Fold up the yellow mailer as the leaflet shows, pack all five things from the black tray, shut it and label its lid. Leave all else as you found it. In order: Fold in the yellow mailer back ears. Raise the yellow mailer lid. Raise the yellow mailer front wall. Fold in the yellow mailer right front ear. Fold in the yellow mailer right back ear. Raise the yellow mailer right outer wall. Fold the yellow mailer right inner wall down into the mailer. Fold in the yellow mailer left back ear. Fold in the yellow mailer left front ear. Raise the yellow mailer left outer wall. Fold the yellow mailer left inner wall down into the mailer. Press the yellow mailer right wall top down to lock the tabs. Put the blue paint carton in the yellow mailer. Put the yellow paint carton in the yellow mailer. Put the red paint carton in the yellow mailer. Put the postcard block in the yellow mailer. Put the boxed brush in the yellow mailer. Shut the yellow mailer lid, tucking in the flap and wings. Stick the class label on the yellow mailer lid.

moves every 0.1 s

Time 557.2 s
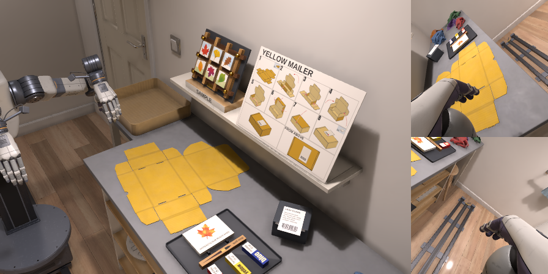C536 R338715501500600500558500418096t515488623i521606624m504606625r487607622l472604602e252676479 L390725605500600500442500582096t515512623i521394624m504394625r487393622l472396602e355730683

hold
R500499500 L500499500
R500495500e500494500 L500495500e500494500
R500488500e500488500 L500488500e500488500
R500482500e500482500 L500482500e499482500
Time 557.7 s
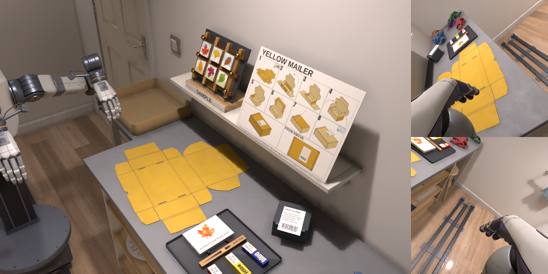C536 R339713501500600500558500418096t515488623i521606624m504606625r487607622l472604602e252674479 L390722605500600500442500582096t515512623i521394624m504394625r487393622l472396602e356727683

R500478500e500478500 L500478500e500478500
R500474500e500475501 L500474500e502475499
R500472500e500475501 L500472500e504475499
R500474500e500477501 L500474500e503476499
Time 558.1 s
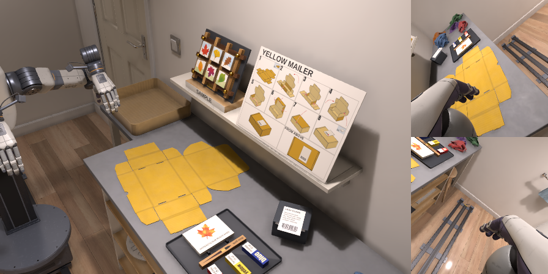C536 R338703501500600500558500418096t515488623i521606624m504606625r487607622l472604602e252664479 L390712605500600500443500582096t515512623i521394624m504394625r487393622l472396602e357718683

R500478500e500479500 L500478500e500479500
R500479500e500478500 L500479500e499479500
R500478500e500477500 L500478500e499478500
R500476500e500477500 L500477500e500477500
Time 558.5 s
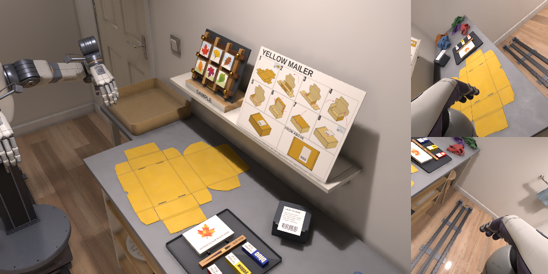C536 R338694501500600500558500418096t515488623i521606624m504606625r487607622l472604602e252655479 L390703605500600500443500582096t515512623i521394624m504394625r487393622l472396602e357709683

R500478500e500478500 L500478500e499478500
R500478500e500477500 L500478500e499477500
R500476500e500476500 L500476500e500476500
R500475500e500476500 L500475500e500476500
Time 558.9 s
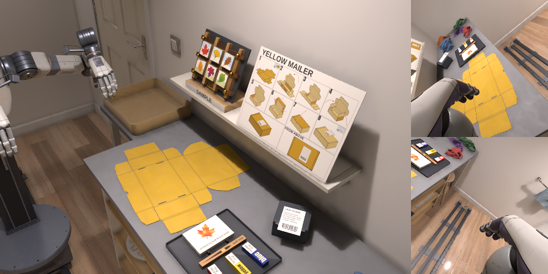C536 R338685501500600500558500418096t515488623i521606624m504606625r487607622l472604602e252646479 L390694605500600500443500582096t515512623i521394624m504394625r487393622l472396602e357700683

R500475500e500476500 L500475500e500475500
R500476500e500475500 L500476500e500475500
R500477500e500476500 L500477500e500476500
R500478500e500477500 L500478500e499478500
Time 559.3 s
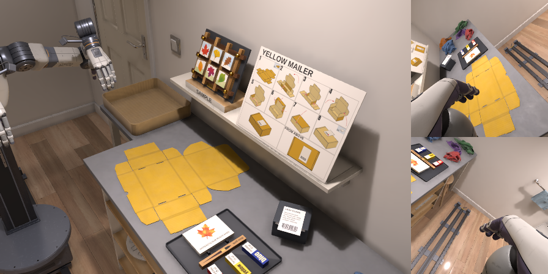C536 R338675501500600500558500418096t515488623i521606624m504606625r487607622l472604602e252637479 L390684605500600500443500582096t515512623i521394624m504394625r487393622l472396602e357690683

R500477500e500477500 L500477500e499477500
R500478500e500477500 L500478500e498477501
R500482500e500479499 L500482500e496479502
R500488500e500485499 L500488500e496485502
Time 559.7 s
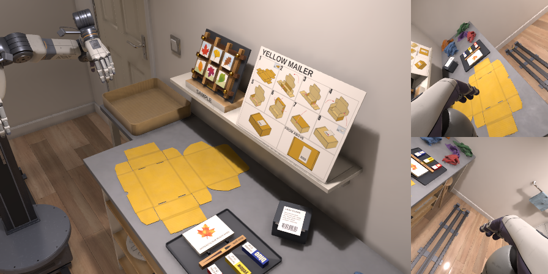C536 R338666501500600500558500418096t515488623i521606624m504606625r487607622l472604602e252628479 L390676605500600500442500582096t515512623i521394624m504394625r487393622l472396602e356681683

L500494500
hold
hold
hold
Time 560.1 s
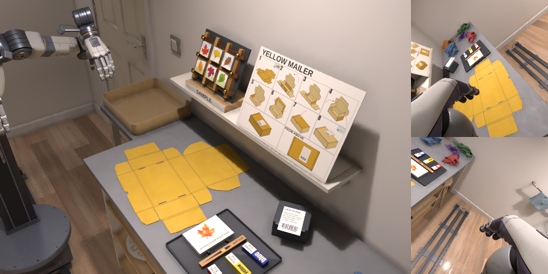C536 R339665501500600500558500418096t515488623i521606624m504606625r487607622l472604602e252626479 L390675605500600500442500582096t515512623i521394624m504394625r487393622l472396602e355680683

hold
hold
B501500500
L500500500 B505500500
B512500500
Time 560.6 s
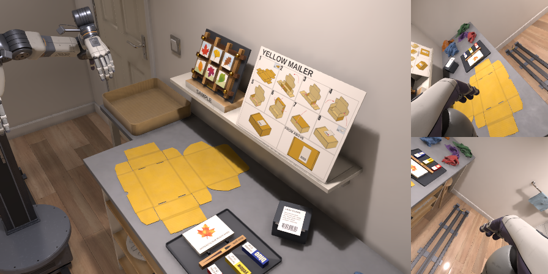C536 R339665501500600500558500418096t515488623i521606624m504606625r487607622l472604602e253626478 L390674605500600500442500582096t515512623i521394624m504394625r487393622l472396602e356680683

B521500500
B528500500
B535500500
B541500500
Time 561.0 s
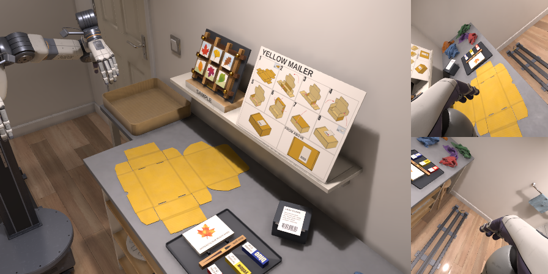C536 R345665491500600500558500418096t515488623i521606624m504606625r487607622l472604602e259626469 L397675595500600500442500582096t515512623i521394624m504394625r487393622l472396602e362680674

B548500500
B552501500
B557501500
B562500501
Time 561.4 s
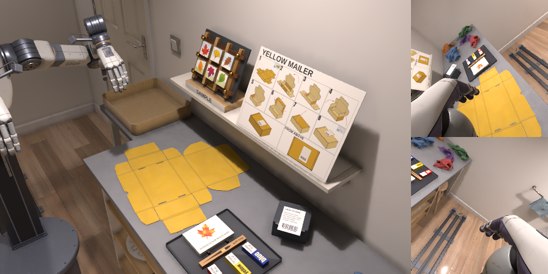C536 R358665474500600500558500418096t515488623i521606624m504606625r487607622l472604602e272626451 L410674577500600500442500582096t515512623i521394624m504394625r487393622l472396602e376680656

B566500501
B568500500
R500500499 B570500500
B571500500
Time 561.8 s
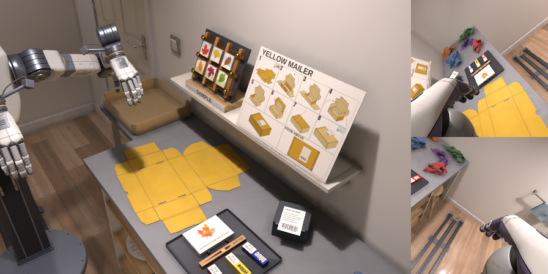C536 R376665449500600500558500418096t515488623i521606624m504606625r487607622l472604602e289626427 L427674553500600500442500582096t515512623i521394624m504394625r487393622l472396602e392680632

B572500500
B572500500
B571500500
B568501500
